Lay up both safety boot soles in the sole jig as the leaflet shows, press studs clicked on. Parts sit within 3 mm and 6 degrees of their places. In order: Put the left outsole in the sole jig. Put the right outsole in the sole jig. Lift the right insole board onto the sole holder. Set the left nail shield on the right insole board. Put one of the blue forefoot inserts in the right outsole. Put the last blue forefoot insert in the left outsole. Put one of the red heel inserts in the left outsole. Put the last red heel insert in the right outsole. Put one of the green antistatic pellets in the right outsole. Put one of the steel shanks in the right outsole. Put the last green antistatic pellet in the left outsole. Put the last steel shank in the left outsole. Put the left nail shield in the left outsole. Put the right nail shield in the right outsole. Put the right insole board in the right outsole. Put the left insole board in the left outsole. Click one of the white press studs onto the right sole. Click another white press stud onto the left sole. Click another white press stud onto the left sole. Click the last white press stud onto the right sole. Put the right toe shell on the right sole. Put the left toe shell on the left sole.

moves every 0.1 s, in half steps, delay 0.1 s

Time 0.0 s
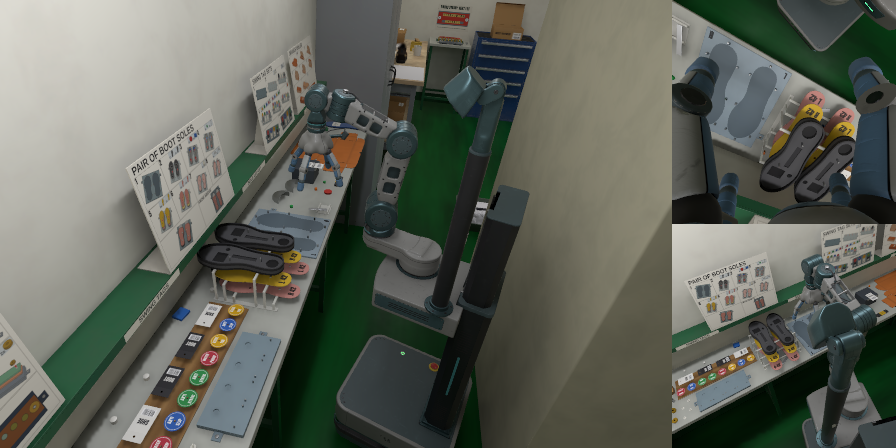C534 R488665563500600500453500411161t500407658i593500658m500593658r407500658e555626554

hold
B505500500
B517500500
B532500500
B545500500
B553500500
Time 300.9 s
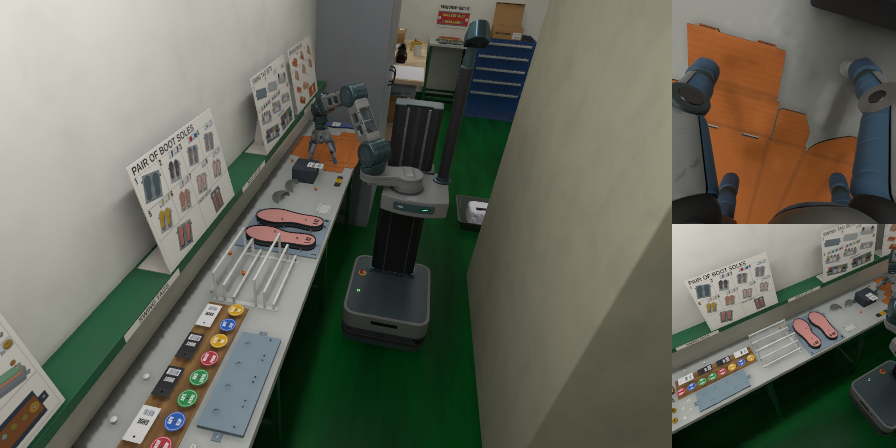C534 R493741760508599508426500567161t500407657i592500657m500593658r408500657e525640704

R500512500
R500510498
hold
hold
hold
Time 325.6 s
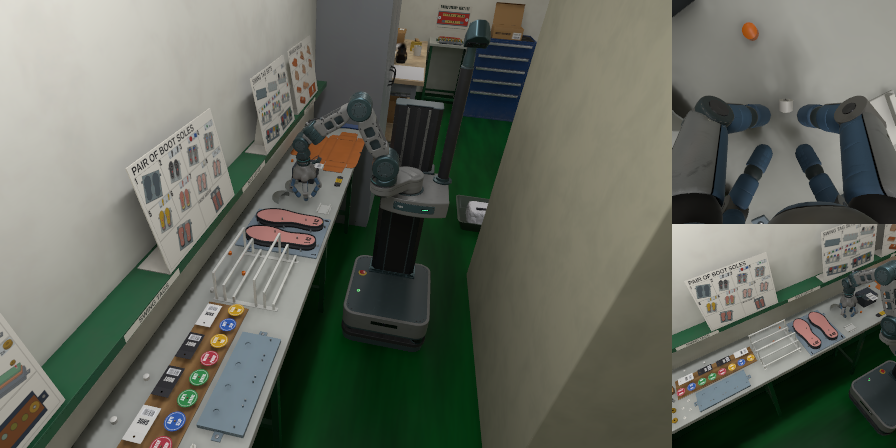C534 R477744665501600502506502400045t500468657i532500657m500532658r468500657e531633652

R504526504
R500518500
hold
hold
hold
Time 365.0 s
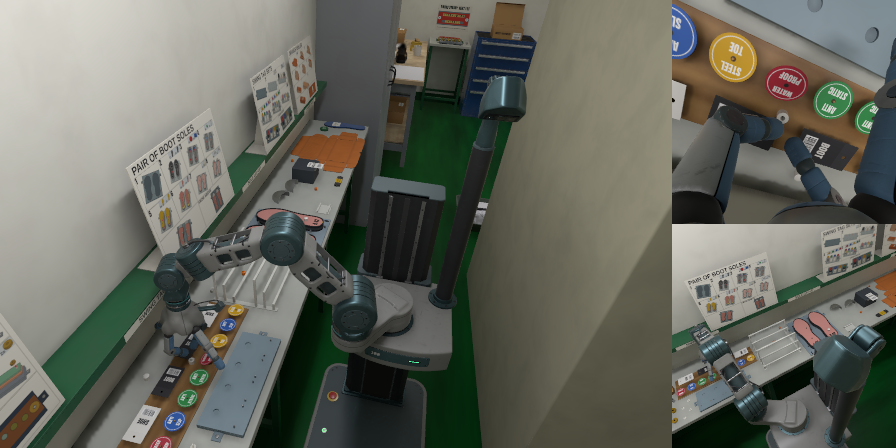C534 R409735437503600495445498416001t500489653i621500641m500509651r378500640e474643442

Rt500489506m500514508
Ri505500496
Ri503500498
hold
R500508500
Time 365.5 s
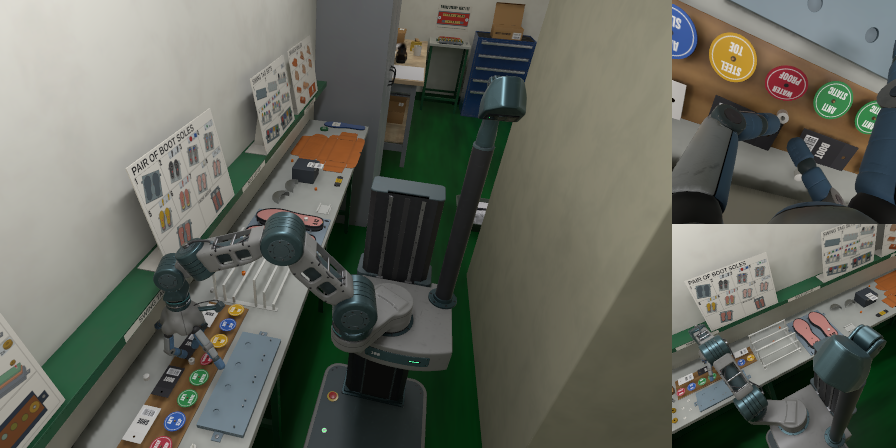C534 R409735437503600495445498416020t500480657i624500638m500519657r377500639e474643442

R500524500
R500536500
R500538500
R500528500
hold
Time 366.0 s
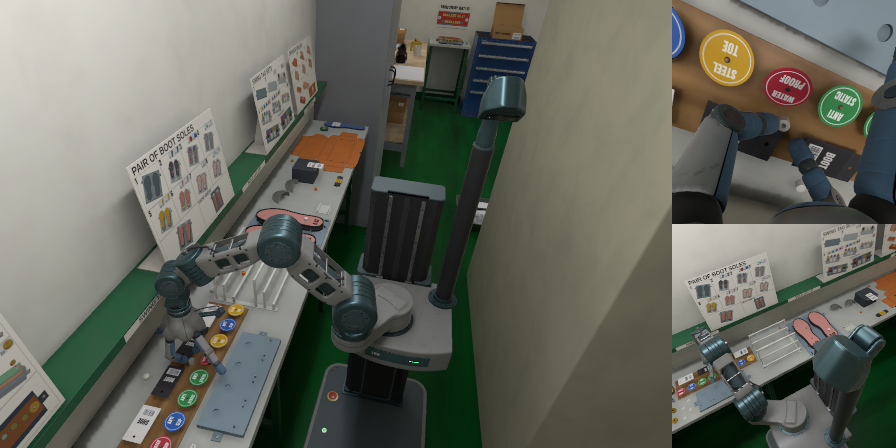C534 R409742437503600495445498416020t500480657i624500638m500519657r376500639e472645442

R500504500
hold
hold
hold
R500504500
R500508500
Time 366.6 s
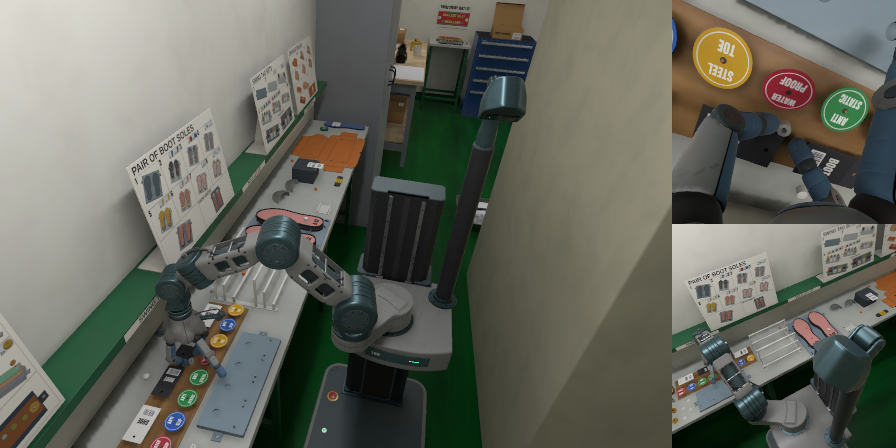C534 R409743437503600495445497416020t500480657i624500638m500519657r376500639e472645442

R500512500
R500512500
R500512500
R500512500
hold
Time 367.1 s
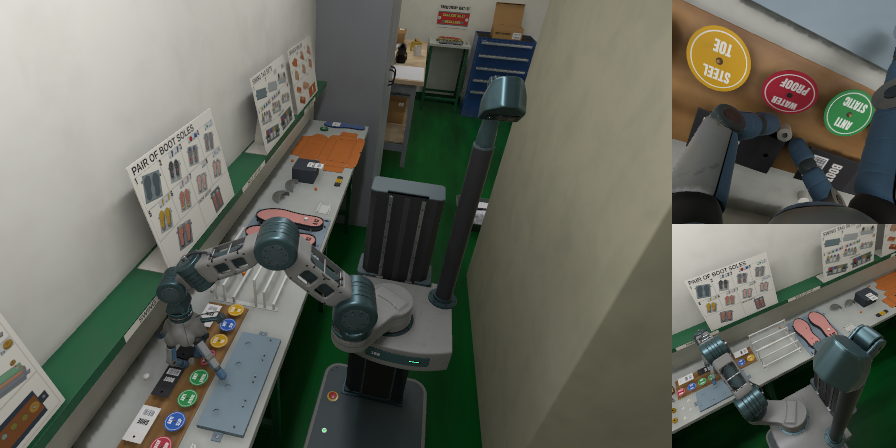C534 R409746437503600495445498416020t500480657i624500638m500519657r376500639e471646442

R500500500
hold
Rt500499501
hold
Rt500499501
hold
Rt500505500m500496500
hold
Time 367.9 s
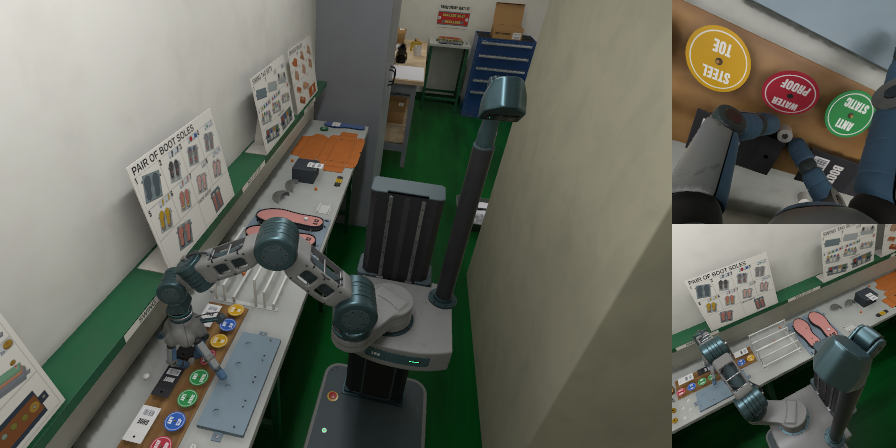C534 R409746437503600495445498416020t500481658i624500638m500519657r376500639e471646442

Rt500506500m500495500
Rt500501500m500499500
Rt500503498i499500501m500495497r501500501
Rt500506496i495500504m500490494r506500505
Ri493500506r507500506
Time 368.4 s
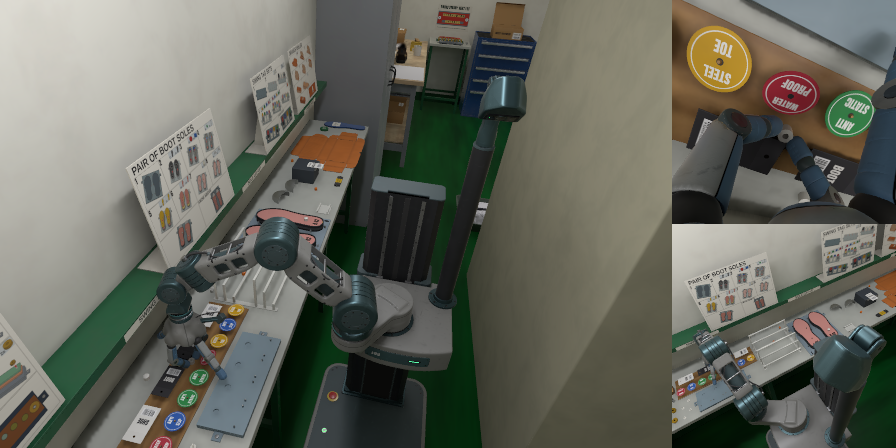C534 R409746437503600495445498416013t500485657i624500638m500516657r377500639e471646442

Rt500505498i493500506m500493497r507500506
Rt500503499i493500505m500496499r507500505
Rt500502499i493500505r505500504
Ri496500503r502500502
Ri496500502r502500501
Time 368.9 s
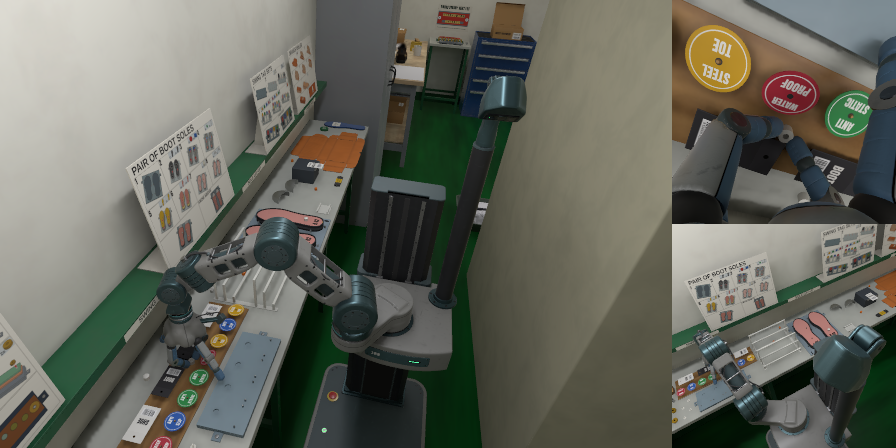C534 R409746437503600495445498416012t500485657i613500647m500516657r387500647e471646442

Ri498500501r499500499
hold
Rr501500501
hold
hold
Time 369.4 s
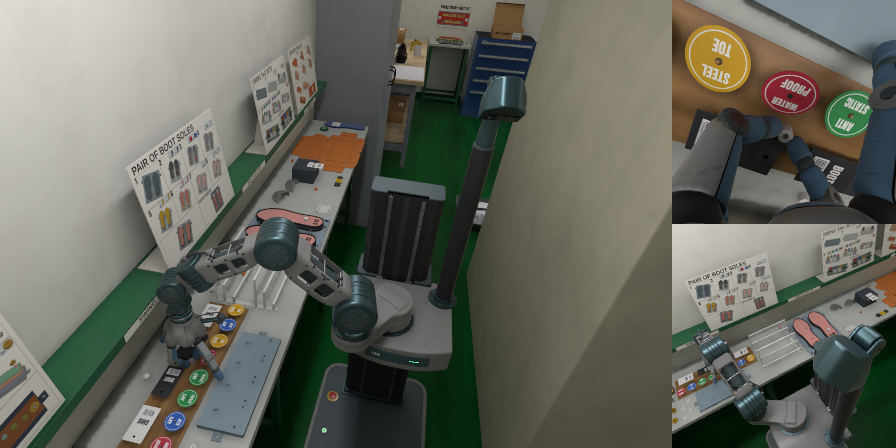C534 R409746437503600495445497416012t500485657i611500648m500516657r387500648e471646442

R504498500i501500500r498500498
R506498500
R504498498
R502496498r502500501
R502492500
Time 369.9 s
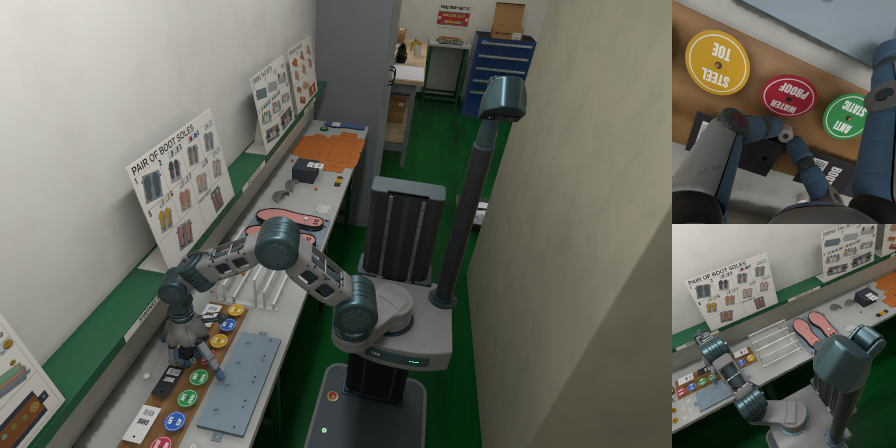C534 R410746437503600495445497416012t500485657i612500648m500516657r386500646e471646441

R502486500
R502480500
R502474498
R504472498
R506472496
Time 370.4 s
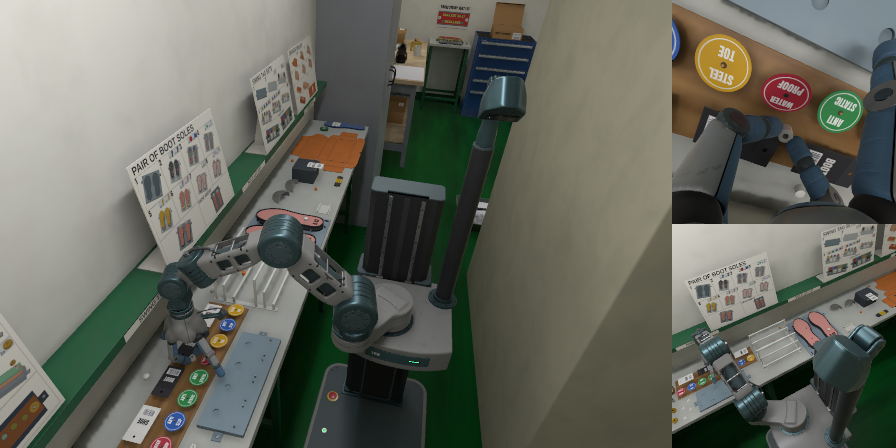C534 R411740437502600495445497416012t500485657i612500648m500516657r388500648e474644441

R514476493500508500500
R526482491500520500500
R539490488502540500500
R551496483502554498500m500494497r501500501
R559500481504562498500t500503499i499500500m500493496r503500502
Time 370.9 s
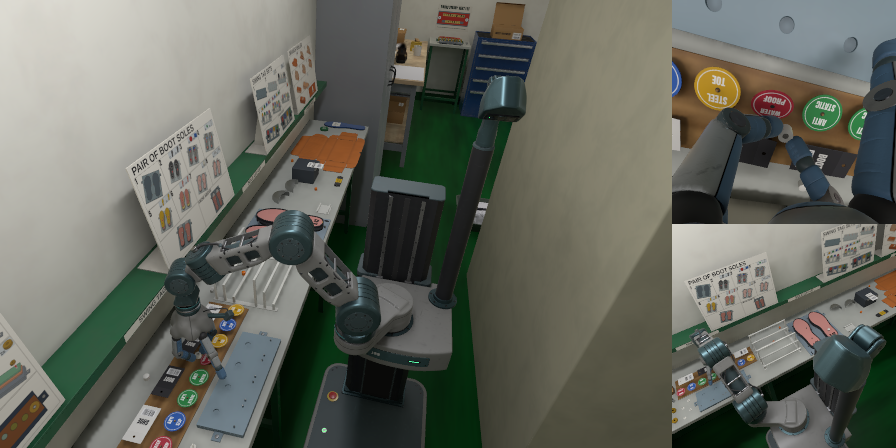C534 R418736434501600496426498433012t500485657i612500648m500516657r388500648e482639439

R561500483504566498500t500504499i498500501m500492496r505500503
R561500483504568500500t500505498i496500502m500492496r506500504
R563500483504568500500t500506497i493500504m500492496r507500504
R563498481504566500500i493500504r507500504
R559500481502564498500i493500504r506500503
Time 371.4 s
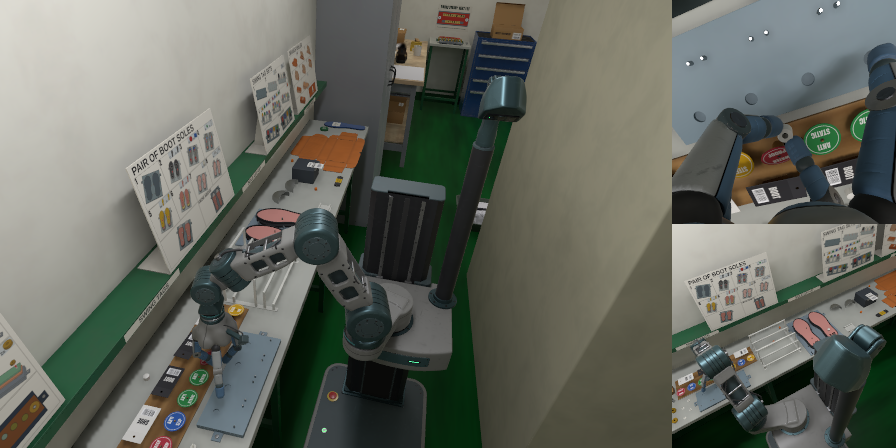C534 R434736429500600499401499487011t500485657i605500652m500515657r397500653e496634433

R547504486502554498500i493500504r505500503
R536512490502540500500
R522524493502522500500
R510534497500510498500
R502528500500502498500t500504498m500493497
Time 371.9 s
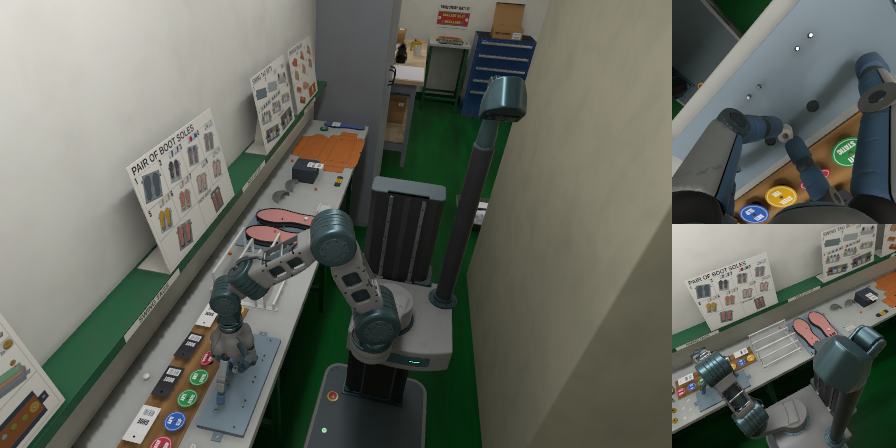C534 R443741427500600500402500519011t500485657i598500656m500515657r401500656e501633431

R500518500t500502499i503500498m500496498r497500498
R502510500i507500496r493500496
R500506500i509500495r491500495
Ri508500495r492500495
hold
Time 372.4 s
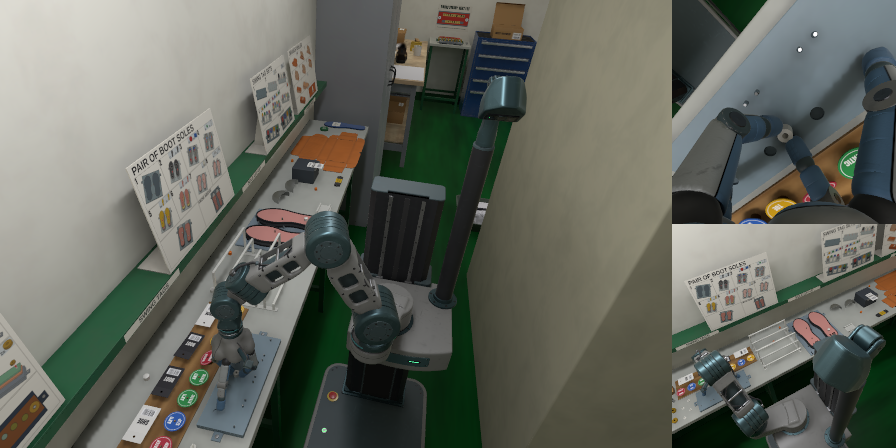C534 R443744427500600500402500518012t500485657i606500651m500516657r393500651e499634431

R500500500i504500498r496500497
hold
hold
Rt500501499m500498499
Rt500501500i499500500m500501500r501500501
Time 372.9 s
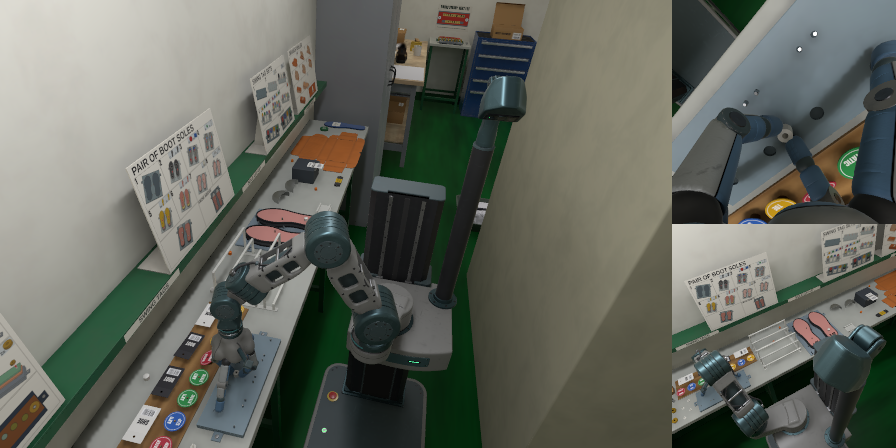C534 R443744427500600500402500518012t500485657i611500649m500516657r390500648e499634431

Rt500498500m500502500
Rt500496500i499500500m500504500
Rt500493500i504500497m500506500r497500498
Ri509500494m500504500r491500494
Rt500497500i509500493r489500492
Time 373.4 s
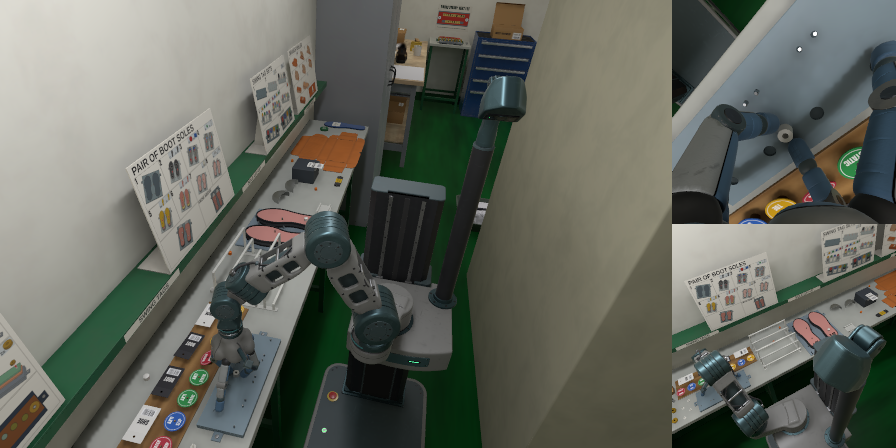C534 R443744427500600500402500518024t500478657i613500647m500521657r387500647e499634431

Ri509500493r490500492
Ri507500494m500501500
Rr496500496
R500496500
R500492500i502500499
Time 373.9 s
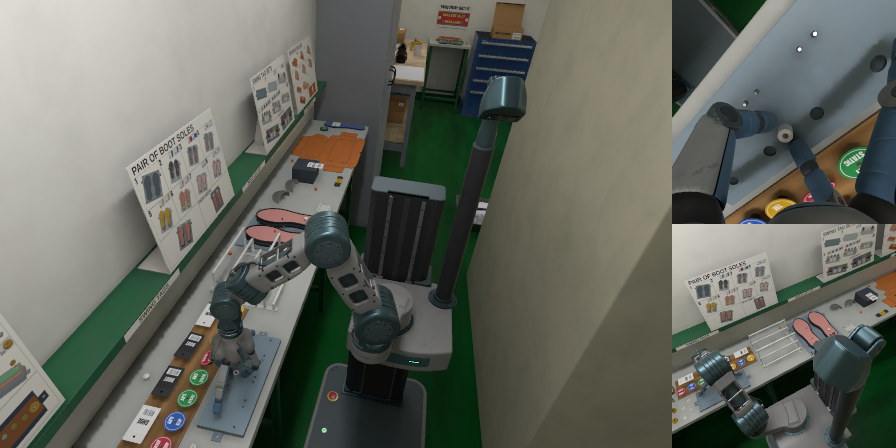C534 R443744427500600500402500518026t500478657i623500639m500522657r377500639e499634431

R500480500
R500468500
R500462500
R500466500
R500476500
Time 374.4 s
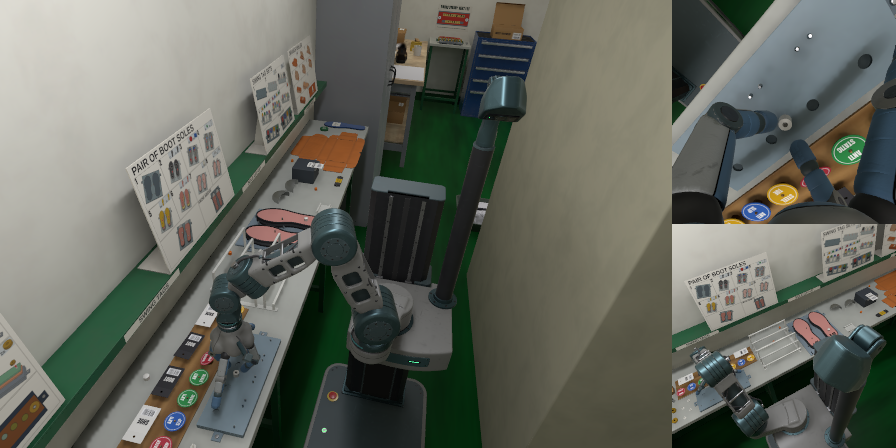C534 R443736427500600500402500518026t500478657i624500638m500523657r376500638e503632431

hold
hold
hold
Rt500496501i499500501m500504502r501500501
Rt500479506i492500507m500520506r508500506
Rt500457506i481500514m500546507r519500514
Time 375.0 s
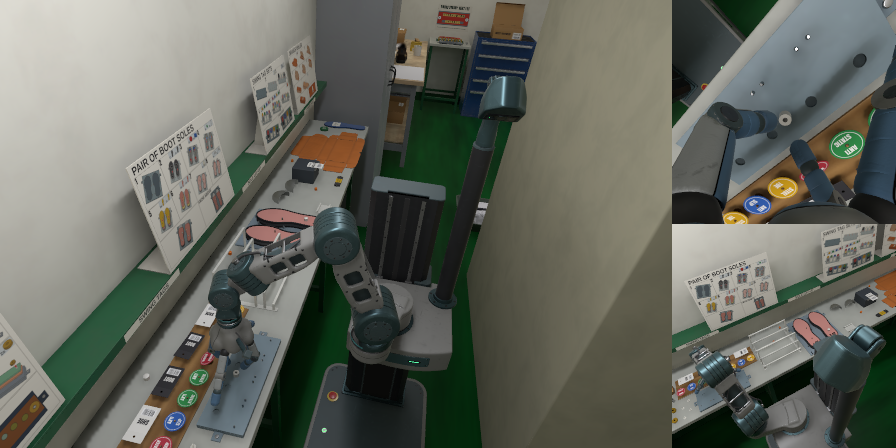C534 R443735427500600500402500518031t500475658i623500639m500525658r377500639e504632431

Rt500443500i474500516m500560500r526500516
Rt500453495i477500513m500552494r523500513
Rt500471494
hold
hold
